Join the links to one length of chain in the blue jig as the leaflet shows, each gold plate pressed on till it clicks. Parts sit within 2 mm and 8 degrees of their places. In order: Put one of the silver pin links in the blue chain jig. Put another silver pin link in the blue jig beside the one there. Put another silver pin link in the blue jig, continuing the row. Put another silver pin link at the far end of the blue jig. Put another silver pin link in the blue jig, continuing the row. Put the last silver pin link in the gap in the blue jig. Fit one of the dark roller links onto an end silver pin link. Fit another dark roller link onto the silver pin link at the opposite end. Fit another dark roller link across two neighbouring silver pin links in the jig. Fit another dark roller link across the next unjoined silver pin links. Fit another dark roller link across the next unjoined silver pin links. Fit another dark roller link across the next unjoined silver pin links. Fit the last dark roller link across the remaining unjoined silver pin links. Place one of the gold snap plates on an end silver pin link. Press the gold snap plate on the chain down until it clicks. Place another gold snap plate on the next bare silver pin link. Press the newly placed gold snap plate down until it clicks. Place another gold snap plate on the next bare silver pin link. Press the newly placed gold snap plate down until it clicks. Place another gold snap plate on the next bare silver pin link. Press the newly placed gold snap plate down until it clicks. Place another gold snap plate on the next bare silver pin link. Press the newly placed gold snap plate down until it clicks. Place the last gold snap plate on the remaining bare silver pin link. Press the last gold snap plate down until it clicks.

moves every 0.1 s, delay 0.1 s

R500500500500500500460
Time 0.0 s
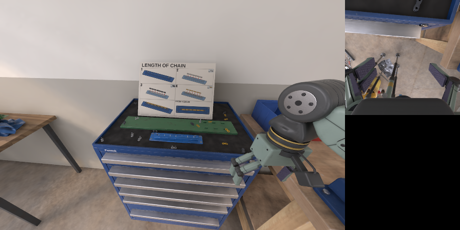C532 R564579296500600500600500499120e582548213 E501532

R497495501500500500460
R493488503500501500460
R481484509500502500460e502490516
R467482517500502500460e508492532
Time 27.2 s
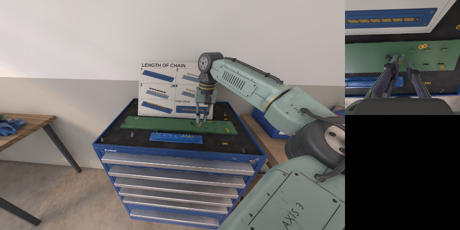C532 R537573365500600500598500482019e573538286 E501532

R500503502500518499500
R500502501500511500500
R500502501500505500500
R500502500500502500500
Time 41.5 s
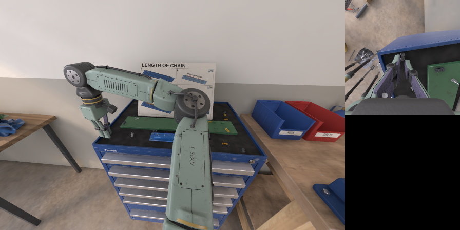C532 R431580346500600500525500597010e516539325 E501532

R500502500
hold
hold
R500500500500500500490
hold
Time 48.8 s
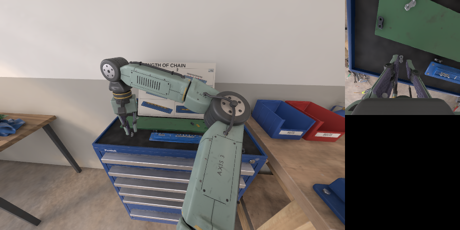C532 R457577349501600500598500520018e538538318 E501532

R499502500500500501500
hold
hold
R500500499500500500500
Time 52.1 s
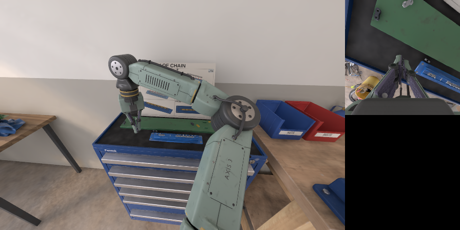C532 R466573349499600500591500542003e544540316 E501532

R537496496499470499500e525514490
R538497496499469499500e526505483
R538498496500470499500e526502480
R536500496500470500500e526502478
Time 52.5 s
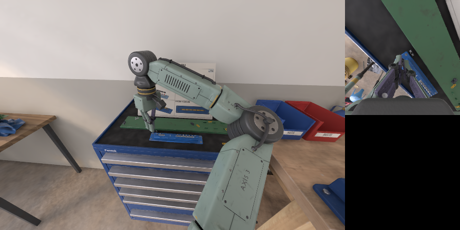C532 R482571347500600500563500577003e556544310 E501532

R537502496500469500500e526499474
R535503496500472500500e523499475
R530504496500476499500e519498477
R523506497499481499500e513498482
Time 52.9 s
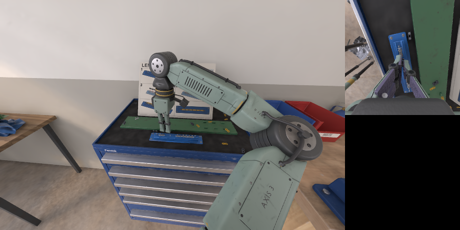C532 R497572345499600501526500597003e567545300 E501532

R515506499499487500500e509502489
R508505500500493500500
R503503500
R501502500500499500500
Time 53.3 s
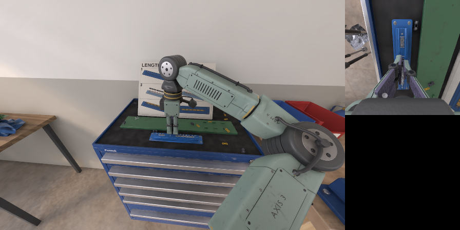C532 R503574344500600500509500600003e571546295 E501532

hold
R500500500
hold
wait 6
R500503500499500499500
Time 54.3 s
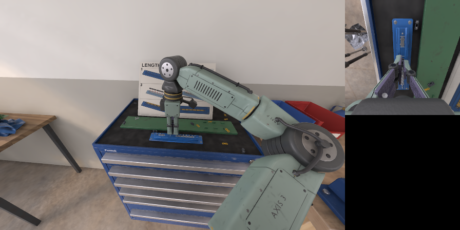C532 R503575344500600500509500600003e572546295 E501532

R500506500
R500507500499500499500
R500506500
R500505500
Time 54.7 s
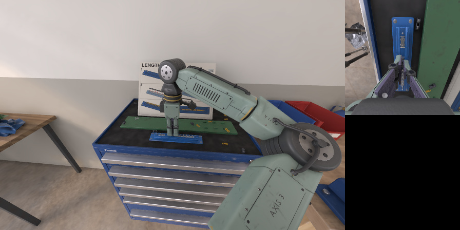C532 R503577344501600498509501600003e571547295 E501532

R500505500
R500503500
R500502500
hold
hold
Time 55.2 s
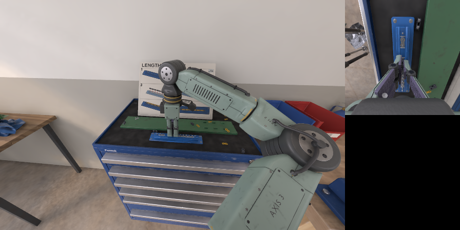C532 R503578344501600499509501600003e572547295 E501532

R500502500499500500512
hold
R500501500500500500500
hold
hold
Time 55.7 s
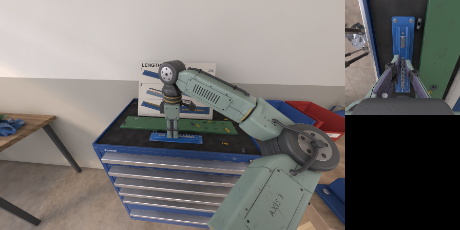C532 R503578344501600498509502600018e572548296 E501532

hold
R500498501
R500495501
R495490504500497500500
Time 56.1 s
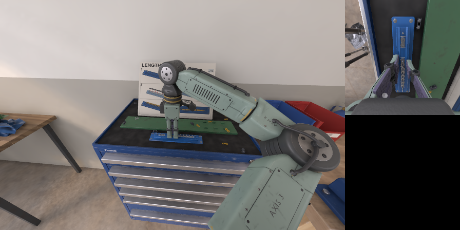C532 R503578344501600498509502600018e572547295 E501532

R486485510500493500500
R474485518500488500500e476490522
R465490525501483500500e469492529
R459495529501480500500e463497534
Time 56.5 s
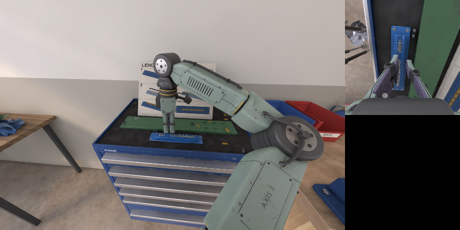C532 R498572349501600498499502600018e566545301 E501532

R458498530501479500500e461500533
R459500530501480500500e460501530
R459501530501480501500e459501527
R458503530501479501500
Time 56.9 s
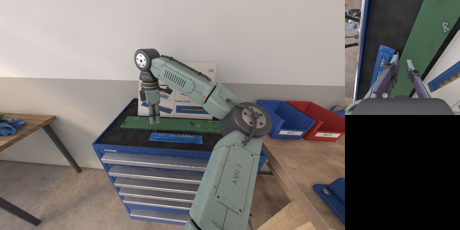C532 R480571361501600499469501595018e549544315 E501532

R458504531501479501500
R461506528501481501500
R467507524501484501500e464503513
R474508518501487500500
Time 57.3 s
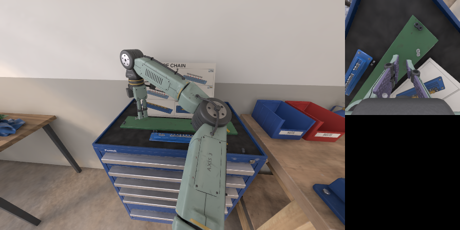C532 R463572374500600499443501582018e530546325 E501532

R484508512502492500500
R492507507501496500500
R498504503501498501500
R499502501
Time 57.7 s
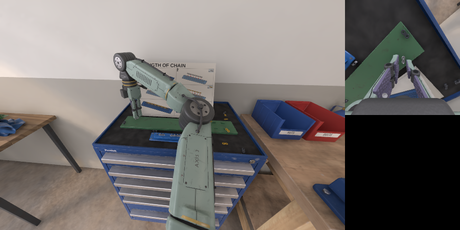C532 R455575379501600500432501574018e521547328 E501532

R500501500
R500501500500500500500
hold
R500500500
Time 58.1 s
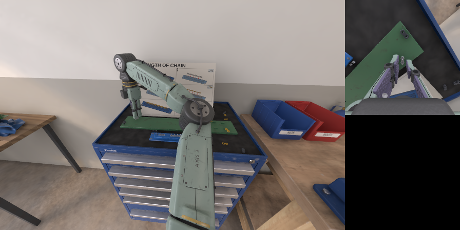C532 R454575379500600500432500573018e521547328 E501532

hold
R500500500
R500503500
R500507500
R500508500
R500506500
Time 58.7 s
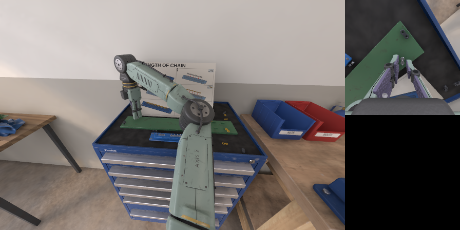C532 R454577379500600500432500573018e522548328 E501532

hold
hold
hold
R500500500500500500482
hold
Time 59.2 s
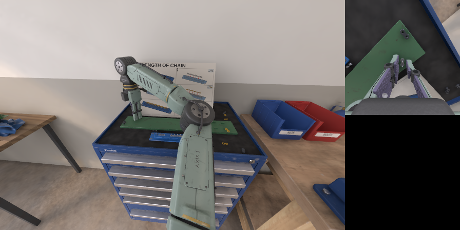C532 R454578379500600500432500573018e522549328 E501532

hold
hold
hold
hold
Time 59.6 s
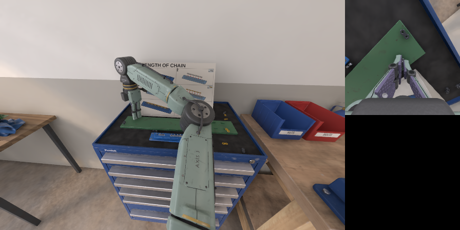C532 R454578379500600500432500573004e522549328 E501532

hold
hold
hold
hold
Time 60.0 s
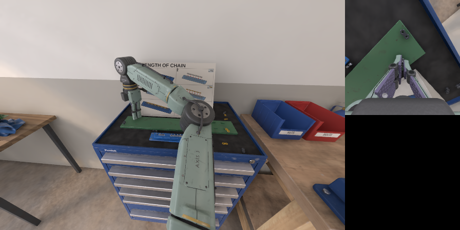C532 R454578379500600500432500573003e522549328 E501532

R500498500
R500494500
R509488493500505500500
R523484482500513500500e526489489
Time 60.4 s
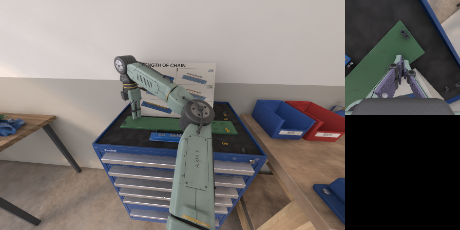C532 R455577379500600500432500573003e522549328 E501532

R536484472500520500500e541488483
R540489468499522500500e545492480
R541495466499523500500e546496477
R541498466499524500500e545497474
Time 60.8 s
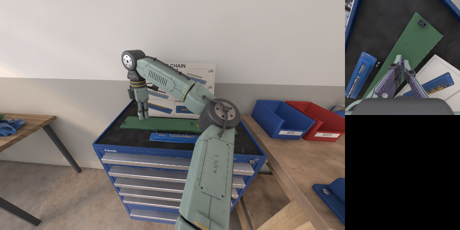C532 R469572368500600501455499590003e537545322 E501532

R542499466499524500500e544497471
R542501466498524500500e543498468
R539503468498522500500e538499468
R534505472499519500500
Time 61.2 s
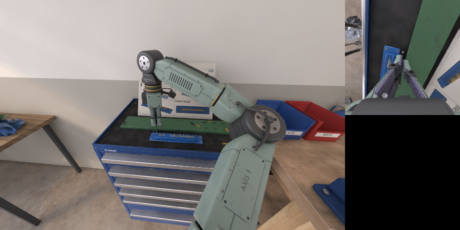C532 R487571353500600501489499599003e556544310 E501532

R525506478499514500500
R516506487499509500500
R508505493499505499500
R504504497
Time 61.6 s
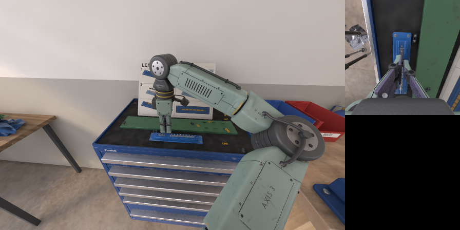C532 R497574345500600501507500600003e567545299 E501532

R501502499500501500500
hold
hold
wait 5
R500503500
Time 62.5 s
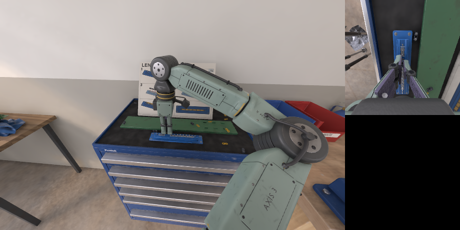C532 R497574345500600500509500600003e568545299 E501532

R500506500500500501500
R500507500
R500505500
R500504500
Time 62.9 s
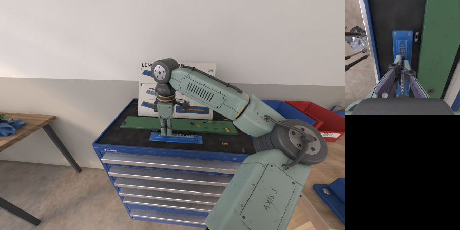C532 R497577345499600500509500600003e569547299 E501532

R500504500
R500505500
R500505500e501500499
Re501500499
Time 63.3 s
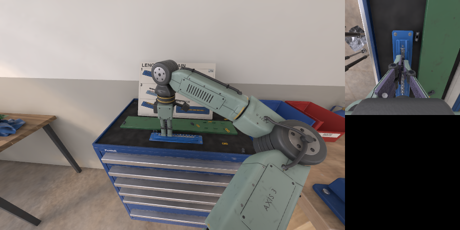C532 R497578345499600501509499600003e569547299 E501532

hold
R500503500
R500501500
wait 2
R500501500500500500512
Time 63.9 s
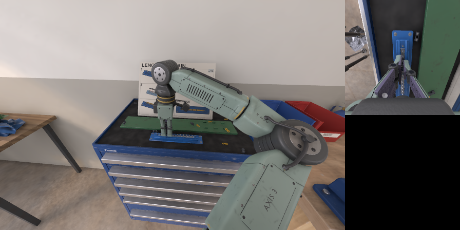C532 R497578345499600500509500600003e569547298 E501532

hold
hold
hold
hold
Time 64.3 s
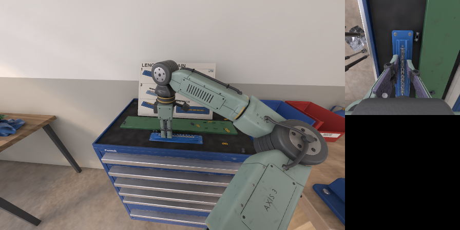C532 R497578345499600500509500600018e569547298 E501532

hold
R500498500
R500494500
R507489505500506500500
R519487514500517500500e501489491
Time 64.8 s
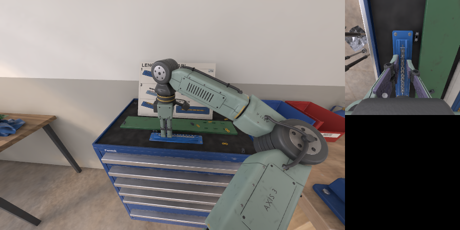C532 R497576345499600500510500600018e569547298 E501532

R530489521499526500500e503487487
R535494524500531500500
R538498526500534499500
R538501527500534499500
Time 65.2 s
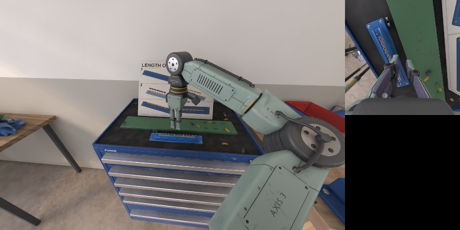C532 R510572354499600500548500588018e570542294 E501532

R535503524500531499500e501494494
R531505522500528499500e501495494
R524506517501521499500
R516507512501514500500
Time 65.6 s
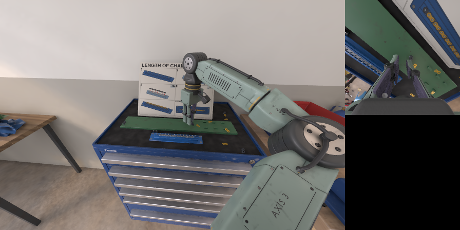C532 R524574364500600499581501559018e571541292 E501532

R509506506501508500500
R503504502
R500502500500501499500
hold
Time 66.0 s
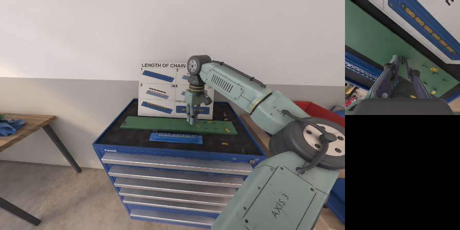C532 R528576367500600500586500550018e571541292 E501532

hold
hold
R500503501500498500500
R500505502500497500500
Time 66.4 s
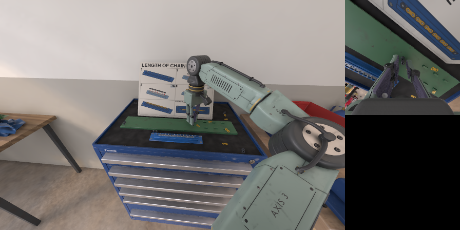C532 R528576367500600500586500550018e571541292 E501532

R500506501
R500506500500499500500
R500504500
R500503500
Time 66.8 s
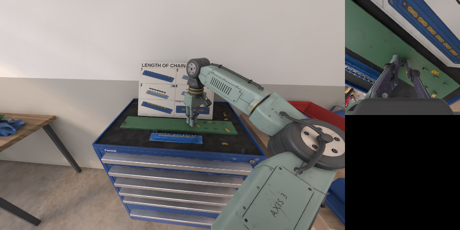C532 R528579367500600500585500553018e572543292 E501532

hold
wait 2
R500500500500500500482
hold
hold
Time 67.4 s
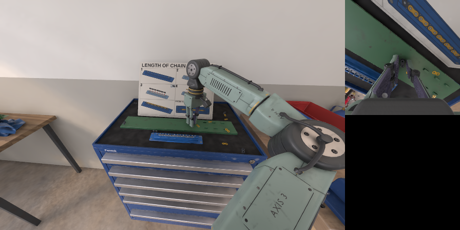C532 R528579367500600500585500553018e572543292 E501532

hold
hold
hold
hold
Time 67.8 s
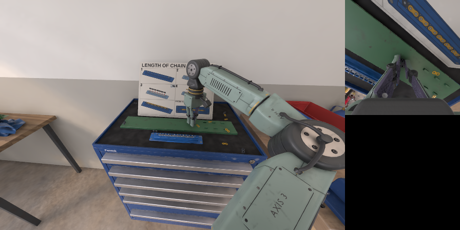C532 R528579367500600500585500553010e572543292 E501532

hold
R500498500
R500494500
R499489494500493500500e500495495
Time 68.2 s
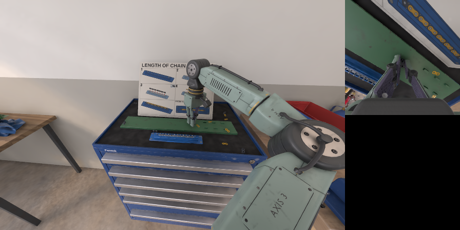C532 R528579367500600500585500553010e572543292 E501532

R498485483500481500500e504496490
R498486474500472500500e509501487
R498491471500469501500e512506486
R498496471499469501500e512509487
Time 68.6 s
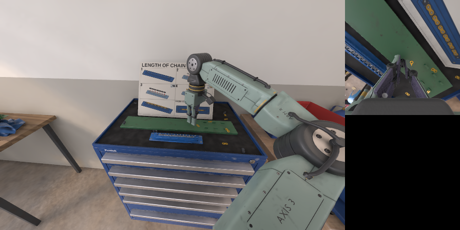C532 R527573361501600501570499571010e573542289 E501532

R498499471499468500500e511509488
R498501473499470500500e509500483
R498502476499475500500e507498484
R498503481499480500500e506503490
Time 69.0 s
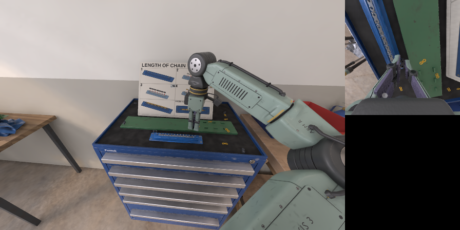C532 R526573349500600501531499595010e578544282 E501532

R499504488500486500500e505507495
R499504494500492500500e503505498
R499503497
hold
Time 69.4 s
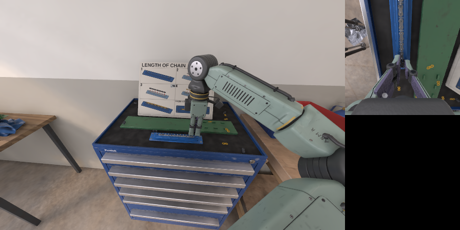C532 R526574343500600501509499600010e581546279 E501532

hold
hold
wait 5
R500502500499500500500
R500504500499500499500
